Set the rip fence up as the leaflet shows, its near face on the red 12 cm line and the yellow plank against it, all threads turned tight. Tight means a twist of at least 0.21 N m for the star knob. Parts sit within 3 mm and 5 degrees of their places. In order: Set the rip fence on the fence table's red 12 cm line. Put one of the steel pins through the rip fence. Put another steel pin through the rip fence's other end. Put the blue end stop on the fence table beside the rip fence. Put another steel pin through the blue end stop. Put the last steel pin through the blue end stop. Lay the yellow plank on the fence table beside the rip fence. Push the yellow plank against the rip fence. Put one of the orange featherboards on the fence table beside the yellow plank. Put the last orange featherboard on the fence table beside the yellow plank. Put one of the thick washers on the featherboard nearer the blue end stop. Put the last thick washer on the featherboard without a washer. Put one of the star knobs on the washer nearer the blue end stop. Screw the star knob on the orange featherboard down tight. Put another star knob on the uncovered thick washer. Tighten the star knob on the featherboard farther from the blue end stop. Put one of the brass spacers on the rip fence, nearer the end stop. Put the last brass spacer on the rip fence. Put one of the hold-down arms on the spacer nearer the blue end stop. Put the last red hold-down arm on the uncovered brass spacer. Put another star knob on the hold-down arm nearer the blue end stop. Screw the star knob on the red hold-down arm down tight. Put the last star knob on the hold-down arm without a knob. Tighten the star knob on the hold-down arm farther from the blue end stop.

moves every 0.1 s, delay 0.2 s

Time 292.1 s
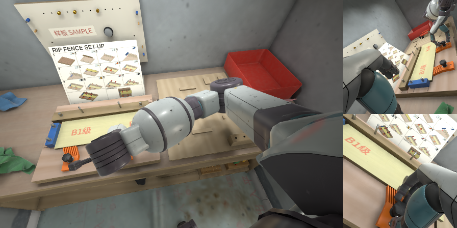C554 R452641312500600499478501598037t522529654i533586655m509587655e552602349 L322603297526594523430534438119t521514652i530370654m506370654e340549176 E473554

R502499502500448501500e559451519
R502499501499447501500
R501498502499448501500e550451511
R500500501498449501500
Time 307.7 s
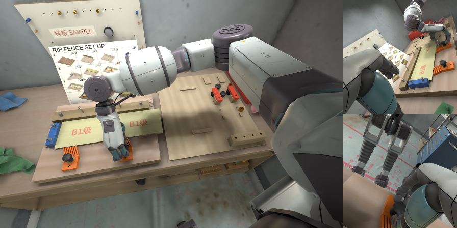C554 R451642313501600500514500401026t522534653i534580655m509579654e548565365 L322603297526594523430534438119t521514652i530370654m506370654e340549177 E473554

R501500500500536501500t504527490e540501499
R501500500500544501500t503523492i498489497m500490496
R501500500500545501500t503527491i498487496m500488495e546496497
R501500500500543501500t504530489i498485495m500487494
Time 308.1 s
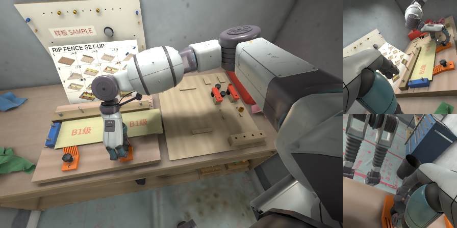C554 R452642313501600500487500401021t522537652i534579654m508579653e557565364 L322603297526594523430534438119t521514652i530370654m506370654e341549176 E473554

R501500500500540501500t505533488i498483495m499485494
R501500500500537501500t505532488i497484495e532504493
R501500500500534501500i497485495m499486494
R501500500501533501500t504529489i497486495m500487494
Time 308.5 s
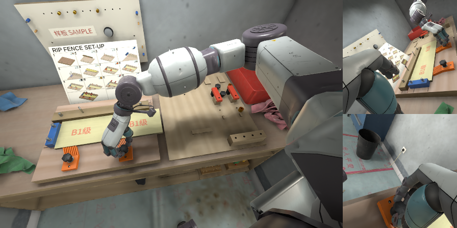C554 R452642313501600500436501423021t521537652i534579654m509579653e573563363 L322603297526594523430534438119t521514652i530370654m506370654e340549177 E473554

R501500500501533501500t504528490m500488495
R501500500501534501500t504527491i498486496
R500500500501536500500
R500500500501540500500t504526491i498487496
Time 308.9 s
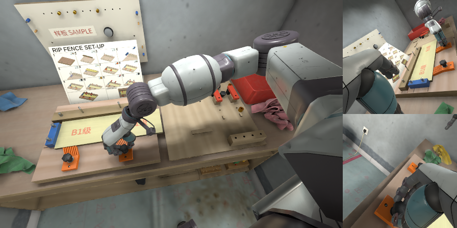C554 R452642312501600499404500471021t521538652i533579654m509579653e582568360 L322603297526594523430534438119t521514652i530370654m506370654e340549177 E473554

R500500500501543500500
R500500500501545500500e480541489
R500500500502546500500
R500500500502546499500t504525492m499489496e458541488
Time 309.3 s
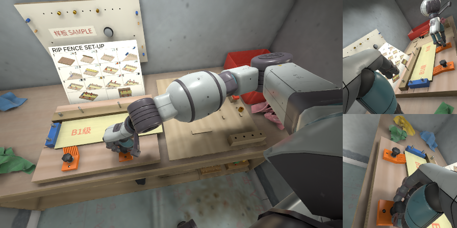C554 R452642312500600498404501528021t521537652i534579654m509579653e583584354 L322603297526594523429534438119t521514652i530370654m506370654e340549177 E473554

R500500500502543499500
R500500501502533499500
R500500501501524498500i498488496e470520491
R501500501501519498500
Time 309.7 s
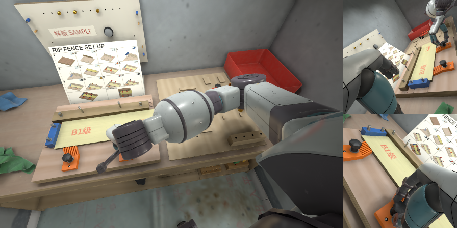C554 R452642312499600498435501576022t521537653i534579654m509579654e568600349 L322603297526594523429534438119t521514652i530370654m506370654e340549177 E473554

R501500501501518499500e476511495
R500500501501517499500t506524492e472489510
R501500501501511499500e478479515
hold
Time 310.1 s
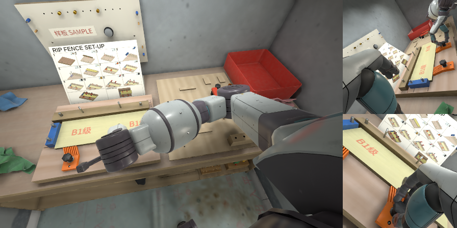C554 R451642312499600499469501595021t520537653i534578654m508579654e558608345 L322603297526594523429534438119t521514652i530370654m506370654e340549177 E473554

Rt508525491
R502499501500501499500
R501500500500500500500
hold
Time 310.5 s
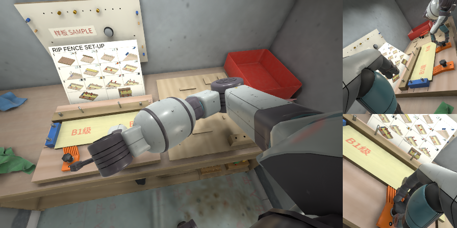C554 R452642312499600500478500597021t519537652i534578654m508579654e553602349 L322603297526594523430534438119t521514652i530370654m506370654e340549177 E473554

hold
hold
hold
Rt506517496i498492498m500492497
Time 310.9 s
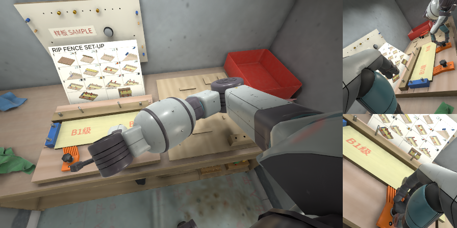C554 R451642312499600500477500597021t519537652i534578654m508579654e553602349 L322603297526594523429534438119t521514652i530370654m506370654e340549176 E473554

Rt501504499i500498499m500498499
Rt500499500i500501500m500501500
hold
Ri500501500m500501500
R500500500t501500500
Rt500497500i500503500m500504500
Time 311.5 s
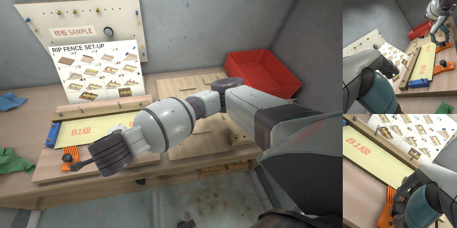C554 R452642312499600500477500597025t519535652i535580654m508581654e553602349 L322603297526594523430534438119t521514652i530370654m506370654e340549176 E473554

Rt500495500i499504500
hold
Rt501498500
R500500500500494500500t502499500i500501500m500501500
R500500501500477500500i500501500
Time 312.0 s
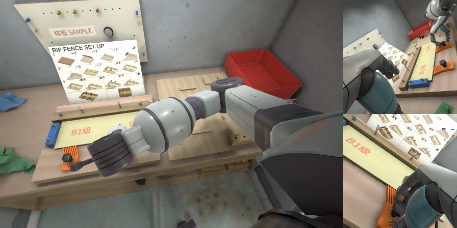C554 R452642312499600500478500597034t519531652i534584654m509585654e553602349 L322603297526594523429534438119t521514652i530370654m506370654e340549176 E473554

R501500501500461499500t501499501e541463518
R502500501499454499500
R501499501499453500500e550456514
R501500501498453501500
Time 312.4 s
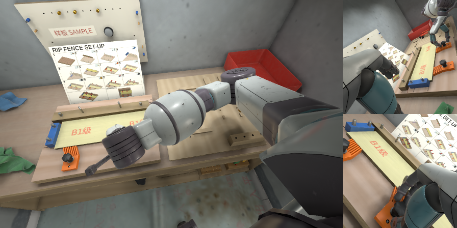C554 R452642312501600501442500581036t521530653i534585654m509586654e561595353 L322603297526594523430534438119t521514652i530370654m506370654e340549177 E473554

R500499501498453501500t501503500i500499501m501498501e537456509
R500500501498455501500t501506500i500496501m501496501
R500499501498459501500i500496500m500495500e513458510
R500499501498475501500t500505500i500494500m500494500
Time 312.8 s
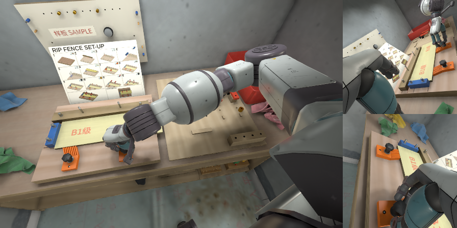C554 R452642312502600501403501525033t521531653i534585655m509585655e578577358 L322603297526594523430534438119t521514652i530370654m506370654e340549177 E473554

R500498502498491501500t500504500i500494500m500499500
R500499500t500507498i499496499m500497498
Rt502520494i498490497m499491496
R500500500t503531488i497485494m499485493
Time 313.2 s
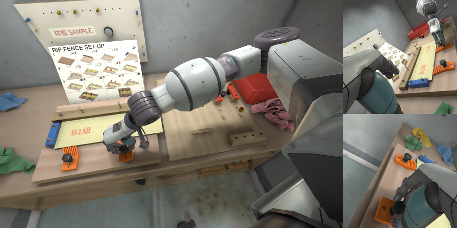C554 R452642312500600500400500495026t522535654i534581656m509581655e581565361 L322603297526594523430534438119t521514652i530370654m506370654e340549176 E473554

Rt503528490m499487495
Rt503529490i498484495m499486495
R500498501t503530490i498483495m499485495
hold
Rt503528490i498484495m500487495
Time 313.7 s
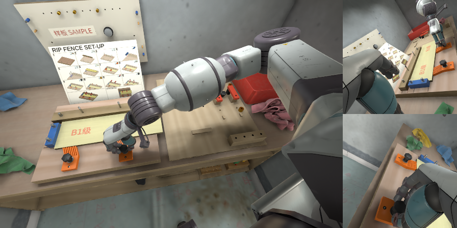C554 R452642312500600499400500495022t521537653i533581654m508579654e581565361 L322603297526594523429534438119t521514652i530370654m506370654e340549176 E473554

Rt503525491i498485495m500489495
Rt502523493i498487496m500490496
R500499499500509500500t502521494i497488497m500491497
R499499499501526500500t501520494m500492497
R499498499501539500500t502519494i498489497e490537492
R499498499501545501500t504518495i498491497m500492497
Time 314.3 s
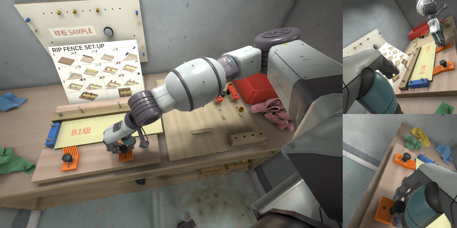C554 R452642312500600499400500500022t521537653i535580655m508578654e582567360 L322603297526594523429534438119t521514652i530370654m506370654e340549176 E473554

R499498500501547501500t508516496m500492497e467541491
R499499500501548500500i498493498
R499499500501543499500t510515496e453536490
R499499498501531499500t512515496m500496498
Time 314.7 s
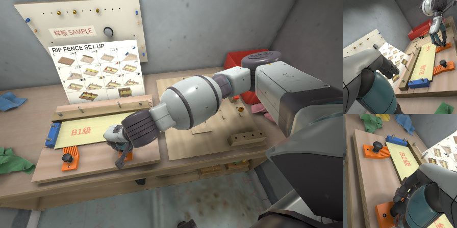C554 R452642312499600499419500558021t516537653i535578654m509579655e574583356 L322603297526594523429534438119t521514652i530370654m506370654e340549176 E473554

R498499497502520499500m500497499
R498499497501516499500t515514497
R500500500499495500500t516513497
hold
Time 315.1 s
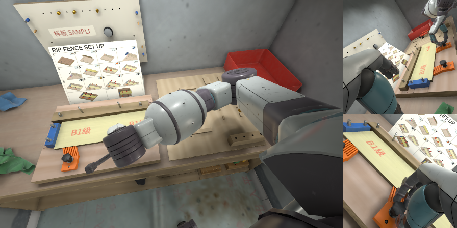C554 R452642312499600499455500589019t513538652i535579655m509576653e561596352 L322603297526594522429534438119t521514652i530370654m506370654e340549176 E473554

hold
hold
hold
R499500500
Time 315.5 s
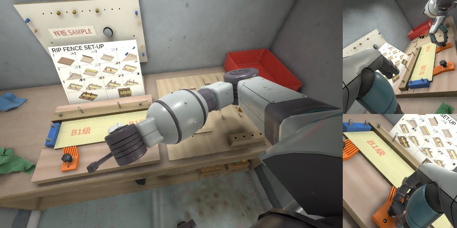C554 R452642313499600499451500587019t517538652i534581655m509574653e563595352 L322603297526594523429534438119t521514652i530370654m506370654e340549176 E473554

hold
R498500499
hold
Rt511512497i498490497m500499499
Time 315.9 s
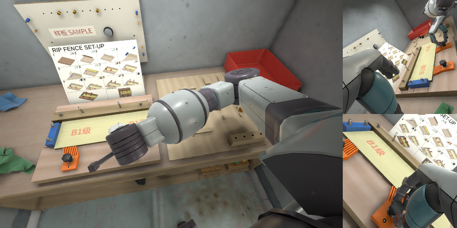C554 R453642313499600499451500587019t518538652i534580655m509574653e564595353 L322603297526594523429534438119t521514652i530370654m506370654e340549176 E473554

Rt505506499i499495499
Rt500501500i500501500m500501500
Rt500499500
Ri500501500m500502501
Rt502499500i500501500m500502501
Rt502499500i500502500m500503500
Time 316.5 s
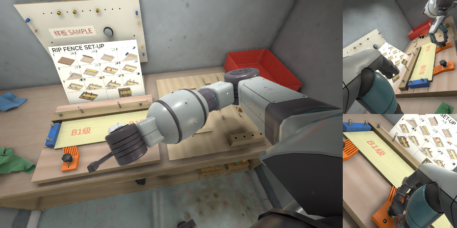C554 R453642313499600499451501587021t515536653i534582655m509574652e564595353 L322603297526594523429534438119t521514652i530370654m506370654e340549176 E473554

Rt503495500i500505500m500507500
Rt505491500i500507500m500513501
Rt505490500i500507499m500512501
Rt503495500i499503499
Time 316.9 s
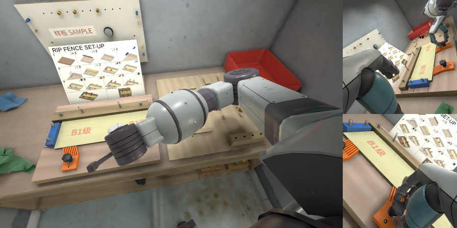C554 R452642313499600499451501587028t517533653i534584655m509578653e564595353 L322603297526594523429534438119t521514652i530370654m506370654e340549176 E473554

Ri499501500m500503501
hold
R500493500
R499483499
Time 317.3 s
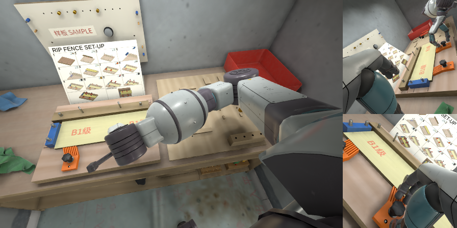C554 R452642313499600499451501587045t521525653i534590654m509590654e564595353 L322603297526594523429534438119t521514652i530370654m506370654e340549176 E473554

R502478503t500504501i500496500m500496500
R507481510i500495500m500495500
R518485524t500505500i500495500m500495500e529480506
R530488538500501500500t500504499m500498499e549473504
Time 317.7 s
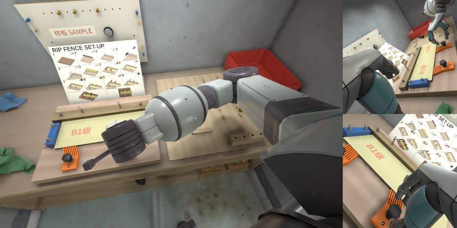C554 R453636313499600499451501587043t522526653i533589655m509589655e563593354 L322603297526594523429534438119t521514652i530370654m506370654e340549177 E473554

R538489548500502500500t501512497i500494498m500494498e563469499
R542491550500502500500t500499500i500499500m501500500e568469492
R544492550t500504500i500497500m500498500e568469486
R545493548500501500500t499496501i500502501m500502501e566469482
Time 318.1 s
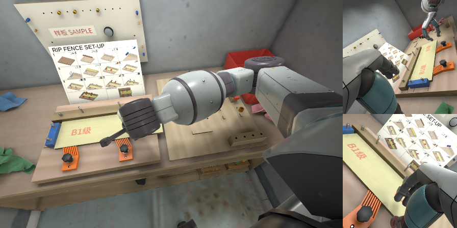C554 R464630328499600499452501588029t522534652i533583654m509584654e582583355 L322603297526594523430534438119t521514652i530370654m506370654e340549176 E473554

R545494547500502500500e561470479
R546495547e557471475
R548497547501502500500i500501500e553472473
R549496546501502500500e548473471
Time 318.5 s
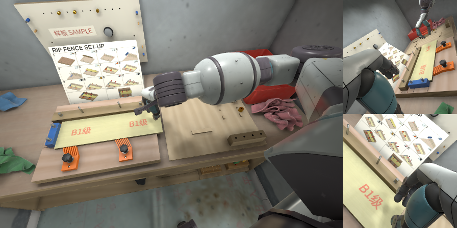C554 R483627349500600499454501589030t522533653i533583655m509584654e610569348 L322603297526594523430534438119t521514652i530370654m506370654e340549176 E473554

R549496544500502500500e543474470
R549497543500502500500e540476470
R551499542500502500500e534478471
R552499541500502500500
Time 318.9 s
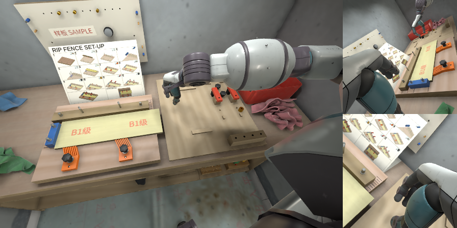C554 R503626369500600499456501590032t521532653i533584655m509584654e631558336 L322603297526594523429534438119t521514652i530370654m506370654e340549177 E473554

R553497540501502500500
R554499538501502500500
R555500537501502500500
R555500536500502500500
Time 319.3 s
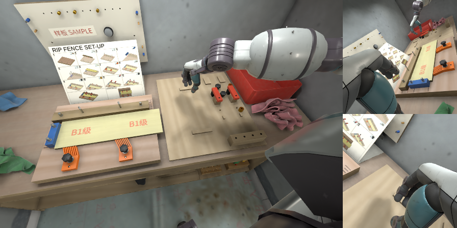C554 R526625386500600499458501591032t521532653i533584655m509584654e644549323 L322603297526594523430534438119t521514652i530370654m506370654e340549176 E473554

R556501534500502500500
R557501533500502500500
R559503531501502500500
R560504528501502500500
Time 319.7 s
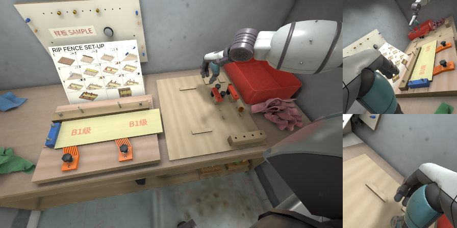C554 R549626402500600499461501592032t521532653i533584655m509584654e652543313 L322603297526594523430534438119t521514652i530370654m506370654e340549176 E473554

R558506525500502500500
R554507521500502499500
R543510515501502499500
R529511509
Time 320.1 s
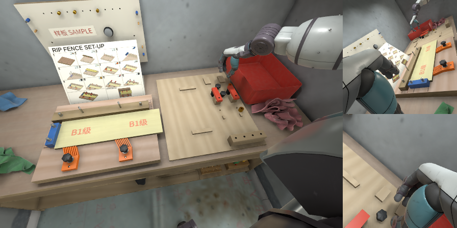C554 R572627413500600499463500593032t521532653i533584655m509584654e656538307 L322603297526594523430534438119t521514652i530370654m506370654e340549176 E473554

R515510504
R506505501
hold
hold
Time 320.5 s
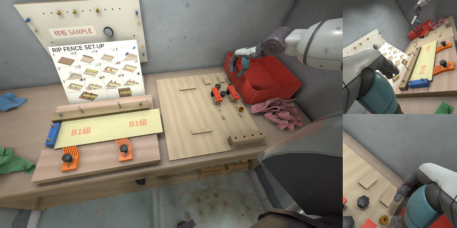C554 R589632419500600500465500594032t521532653i533584655m509584654e657537305 L322603297526594523429534438119t521514652i530370654m506370654e340549176 E473554

hold
hold
R499511502
R499522502
